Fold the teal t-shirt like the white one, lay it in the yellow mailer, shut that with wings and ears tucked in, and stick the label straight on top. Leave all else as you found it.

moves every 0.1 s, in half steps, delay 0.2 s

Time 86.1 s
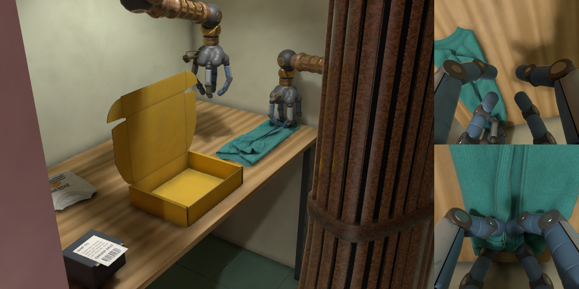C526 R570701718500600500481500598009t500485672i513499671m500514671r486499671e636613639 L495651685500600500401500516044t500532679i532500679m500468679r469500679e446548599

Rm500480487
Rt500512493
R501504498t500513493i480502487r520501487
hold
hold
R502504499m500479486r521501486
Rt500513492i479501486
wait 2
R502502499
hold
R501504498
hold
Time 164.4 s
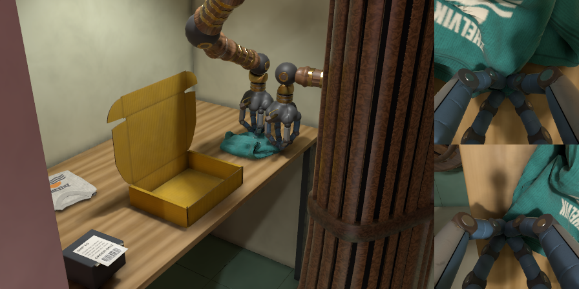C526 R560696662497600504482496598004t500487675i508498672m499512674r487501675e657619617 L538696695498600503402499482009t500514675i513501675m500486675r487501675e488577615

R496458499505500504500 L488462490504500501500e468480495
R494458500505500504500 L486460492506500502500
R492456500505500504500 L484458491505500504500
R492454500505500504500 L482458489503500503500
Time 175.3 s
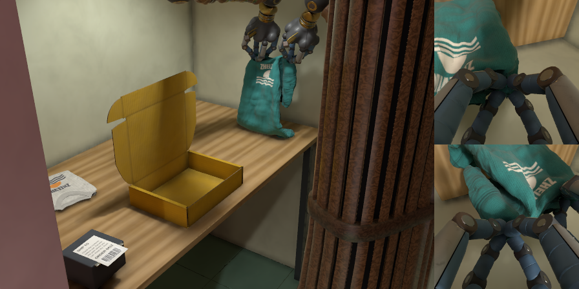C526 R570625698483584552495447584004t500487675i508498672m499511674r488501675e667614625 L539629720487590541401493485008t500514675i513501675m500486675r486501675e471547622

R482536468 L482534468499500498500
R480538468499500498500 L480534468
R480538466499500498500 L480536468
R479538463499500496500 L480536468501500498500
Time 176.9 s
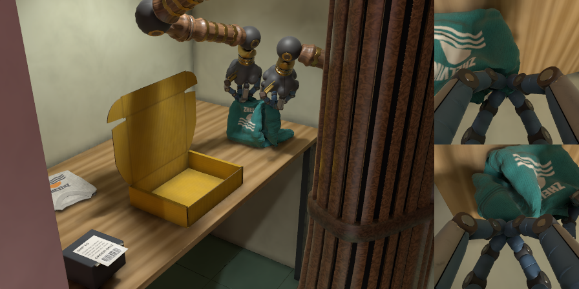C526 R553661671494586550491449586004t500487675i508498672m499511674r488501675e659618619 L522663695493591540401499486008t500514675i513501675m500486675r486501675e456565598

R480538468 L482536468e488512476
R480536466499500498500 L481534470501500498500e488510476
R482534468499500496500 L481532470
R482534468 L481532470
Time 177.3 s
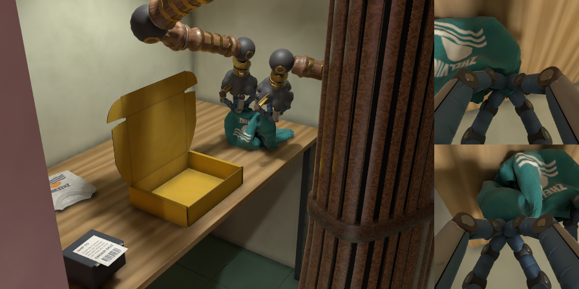C526 R548670664496586550489450586004t500487675i508498672m499511674r488501675e654620616 L518671688494592540401500486008t500514675i513501675m500486675r486501675e453569592

R482534468501500498500 L483532470499502498500
R481532470501502498500 L483532470
R481532470499500498500 L485530471
R483530470499500498500 L485528473501500498500
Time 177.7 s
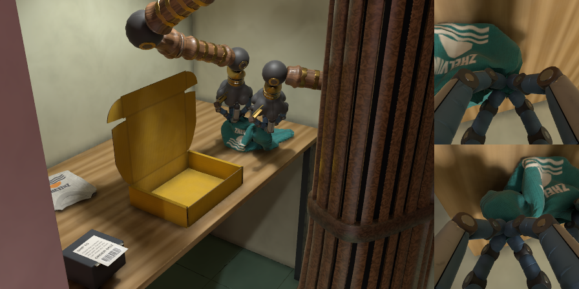C526 R544678658499587550489450586004t500487675i508498672m500511674r488501675e649621612 L514678682496592539401502486008t500514675i513501675m500486675r487501675e451571586

R485528473499500498500e473508470 L484526475
R485526473499500498500 L484526475
R486524475501500498500 L488526476
R486524475501500498500 L487524478499500498500
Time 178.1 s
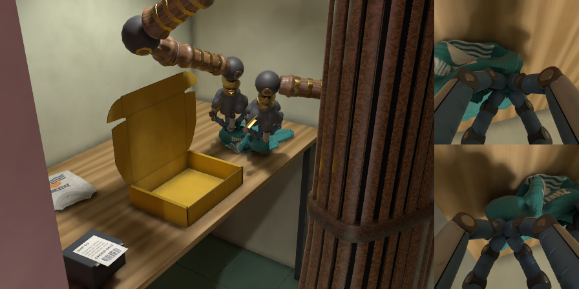C526 R540684652501587549488451586004t500487675i508498672m500511674r488501675e644623607 L510685677497592539401503486008t500514675i513501675m500486675r487501675e449574580

R487522478 L487520478
R487522478499500498500 L487520480
R489520478 L491518481
R491516481501500498500 L492516483
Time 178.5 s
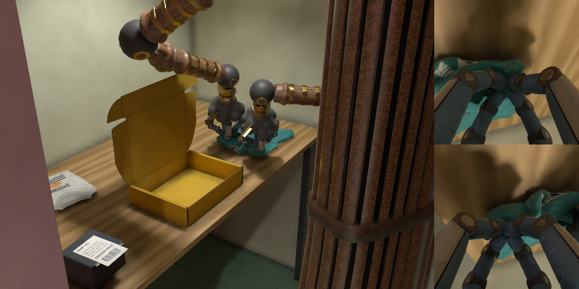C526 R537690647502587549487452586004t500487675i508498672m499511674r488501675e639624603 L507690672498592539401504486008t500514675i513501675m500486675r487501675e448576576

R492514483 L492514483
R497508489 L496508491
hold
hold
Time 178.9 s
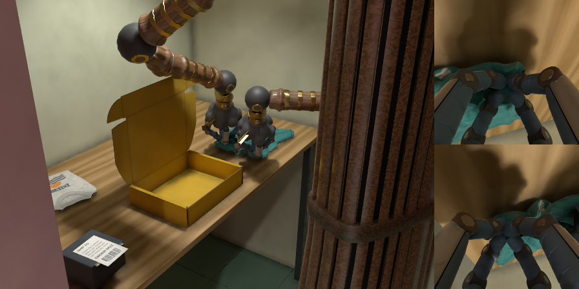C526 R534693644503587549487451586004t500487675i508498672m499511674r488501675e636624600 L505693669498592539401504486008t500514675i513501675m500486675r487501675e447577573

hold
L502498499
hold
hold
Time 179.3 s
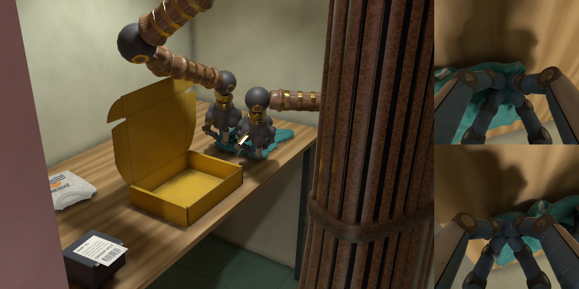C526 R535693644503587549487451586004t500487675i508498672m499511674r488501675e636624600 L505693669498592539401504486008t500514675i513501675m500486675r487501675e447577573

R504498501 L504498501
hold
hold
hold
Rt500515490i482502487m501478484r524499483 L502500499501500498500t500486491i475499483m500524483r525499483
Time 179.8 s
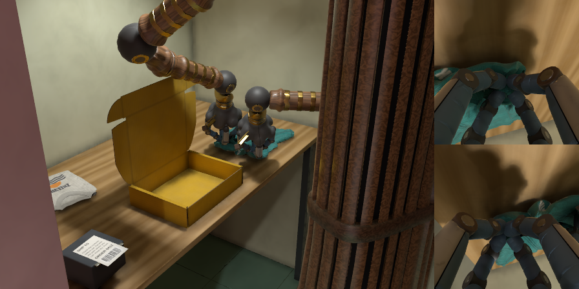C526 R535693644503587549487452586004t500487675i508498672m499511674r488501675e636624600 L505693669498592539401504486008t500514675i513501675m500486675r487501675e448577573

Rt500501496i498502497m501494494r508499493 Lt500499497i492499493m500508493r508499493
Rt500486502i518502505m500514503r487499502 L501498498500500500500t500514503i512499502m500489502r488499502
Rt500482503i525502507m500521505r480499504 Lt500518504i520499504m500482504r481499504
Rt500481505i527502508m500522505r476500506 Lt500519505i521499505m500480505r479499505
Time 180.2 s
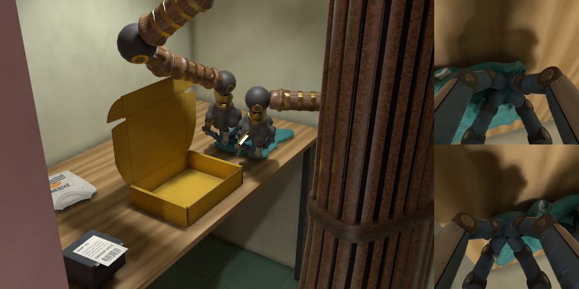C526 R535693644503587549487451586007t500486675i509498672m500512674r488501674e636624600 L505693669499592539401505486010t500515675i514501675m500485675r486501675e447577573

Rt500490502i515500504m500514503r486500503 Lt500510502i514500503m500487503r487500503
Rt500497501i505500501m500504501r495500501 Lt500503501i504500501m500495501r496500501
Lt500499500
Ri499500500r501500500 Lm500501500
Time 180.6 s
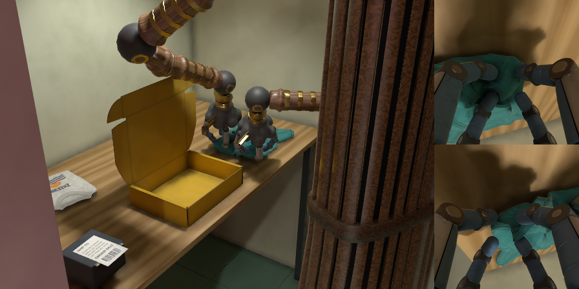C526 R535693644503587549487452586048t500467679i534500679m500534679r466500679e636624600 L505693669499592539401505486049t500534679i534500679m500466679r466500679e447577573

Ri499500500
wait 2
R497498489498500501500t500498500i502500500m500502500r498500500 L499496489499500502500t500502500i502500500m500498500r498500500
R491498479496500501500 L494492478498500501500
R488494474493500502500 L491486473496498501500
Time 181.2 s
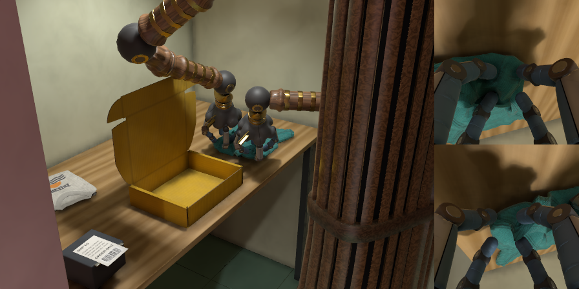C526 R534693643503587549487452587047t500467679i533500679m500533679r467500679e636624600 L505693668499592539401504486047t500533679i533500679m500467679r467500679e447577572

R488492474493498502500e492500498 L490484475495498503500
R489490478493498502500 L496478478495500503500
R493486481493498504500 L498474483493498502500e487476511
R495476482491498504500 L502466486493498502500
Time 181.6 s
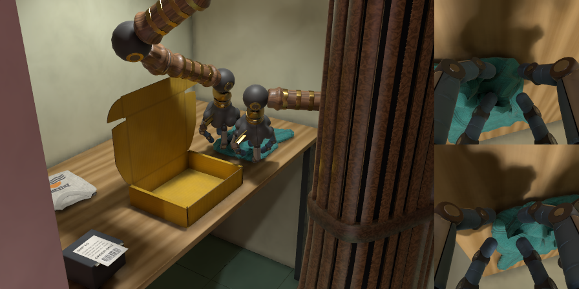C526 R531692638501590544486456589050t500465679i535500679m500535679r465500679e634624599 L503689663497593536401502486051t500535679i535500679m500465679r465500679e444574570

R498468485491498504500 L501458488493500504500
R500460485491498504500 L504452487491498504500
R502454486491498504500 L503448488493498502500
R503452488489498503500 L502448492493498502500
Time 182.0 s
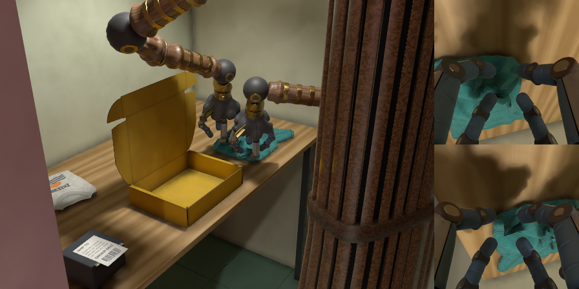C526 R530685634498592538486462591050t500465679i535500679m500535679r465500679e635624601 L502681660494595531401499484051t500535679i535500679m500465679r465500679e441568572

R504452493489498503500 L497450495491498504500
R507454498491498504500 L499450496491500504500
R509454498491498504500 L501450498493500504500
R509454498489498503500 L499450498493498504500
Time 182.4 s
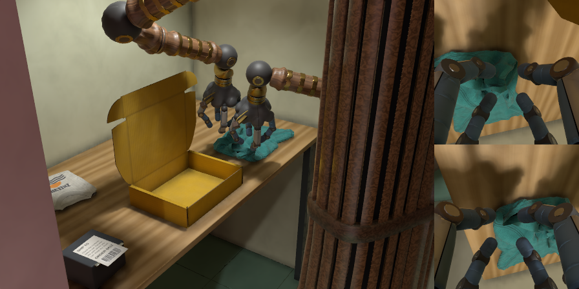C526 R530676632495595531486468594050t500465679i535500679m500535679r465500679e636624602 L502672658493596526401497483051t500535679i535500679m500465679r465500679e439563574

R509456498489498503500 L499450498491498502500
R507456498491498504500e496500491 L498450499491498502500
R507456498491498504500e495500488 L498452499493498504500
R509458498491498504500e493502488 L498454499493498504500
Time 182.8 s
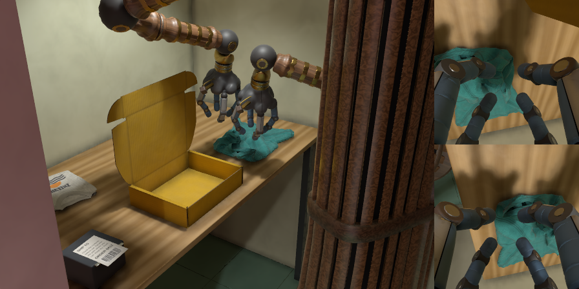C526 R531667632492597524485475596050t500465679i535500679m500535679r465500679e637624603 L501661658490597520402494482051t500535679i535500679m500465679r465500679e437556577

R508460500491498504500 L496456501493498502500e497466520
R508462500491498504500 L497456503493498502500
R508464500493498502500 L497458503493500502500
R508468500493498502500 L498464501495500503500
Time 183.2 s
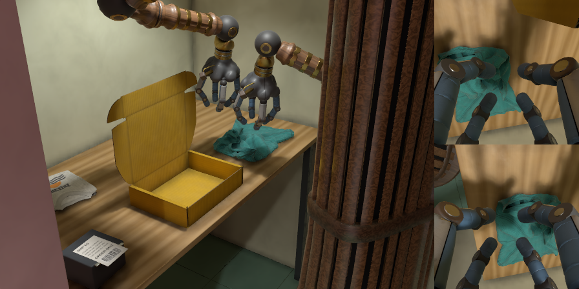C526 R532657632489598517484482597050t500465679i535500679m500535679r465500679e637624602 L500651658488598515402491481051t500535679i535500679m500465679r465500679e435549581

R507468498493500502500 L495466503495498503500
R508472500493500502500 L495470503495498503500
R506476500 L499474504496500501500
R506488500498500501500 L499484502498500501500
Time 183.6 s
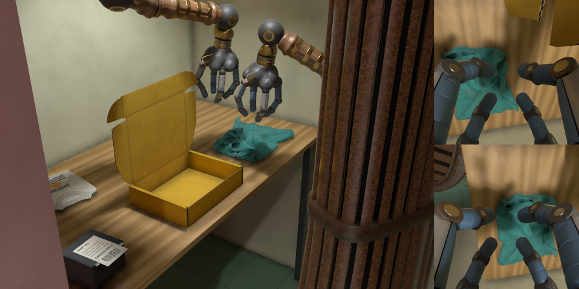C526 R533650632486598511483487598050t500465679i535500679m500535679r465500679e635624600 L498642659486598511403488481051t500535679i535500679m500465679r465500679e435543584

R504496499
L502498499
hold
R502500501t500502500i498500500m500498500r502500500 L504500501
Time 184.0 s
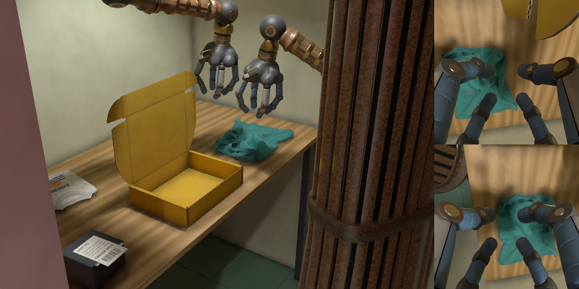C526 R534648632486599509483488598050t500465679i535500679m500535679r465500679e634624599 L498641659486598510403488481051t500535679i535500679m500465679r465500679e435541585

R506504510501500498500t500504498i495500498m500494498r505500498 L507504512
R511508522499500498500t500502500i498500500m500498500r502500500 L512510524499500498500
R515512529 L518516534
R516516533499498498500 L519518538499500498500
R517518536499500498500 L520522541499500498500
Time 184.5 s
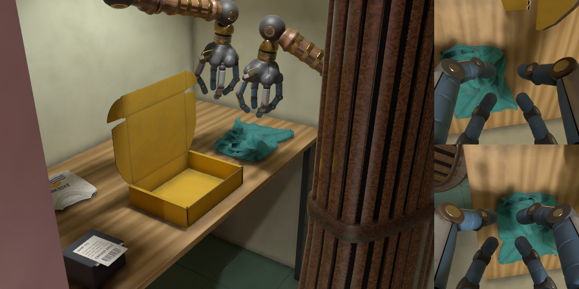C526 R535650635487599509483489598044t500468678i532500678m500532679r468500678e634624599 L499642663487599509402489481051t500535679i535500679m500465679r465500679e438543588

R517520536499500498500 L520524541499500498500
R519522538499500498500 L519526543499500498500e531514538
R518524540499500498500 L521530545499500498500e533516538
R520528541499500496500 L523534546499500496500e537522537
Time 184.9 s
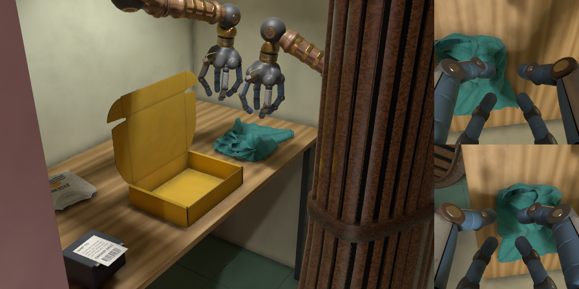C526 R538654643489599507482491598045t500467679i533500679m500532679r467500679e634624600 L503648672489599507402490481051t500535679i535500679m500465679r465500679e444547596

R520530541499500496500 L523536546499500496500
R519532538497500497500 L523536546499500496500
R519534538497500497500 L524540542
R519534536499500496500 L522540539501500498500
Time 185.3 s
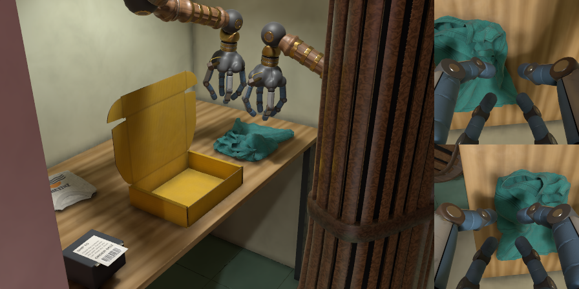C526 R542660652492600505482493598045t500467679i533500679m500532679r467500679e632624598 L507656682492600505402493481051t500535679i535500679m500465679r465500679e452552604

R518536534 L523542537499500496500
R516536531499500496500e467498478 L521542535499500496500
R517536530e457498474 L524544532499500496500
R516538531499500496500e455496475 L523544529
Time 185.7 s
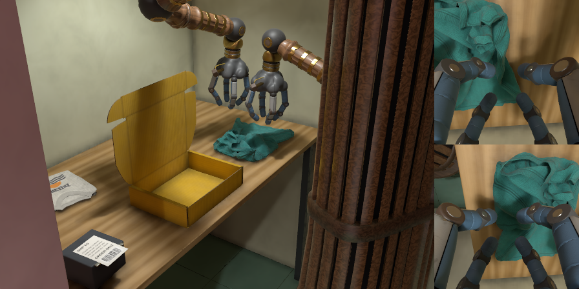C526 R545669660495600503481496598045t500467679i533500679m500532679r467500679e627624594 L512665691495600503402495481051t500535679i535500679m500465679r465500679e462558610

R514540525e462496481 L520544526501500498500
R515538523499500498500e466496487 L518542524499500498500
R514538518499500496500e467496491 L517542521499500496500
R510534517 L516542519
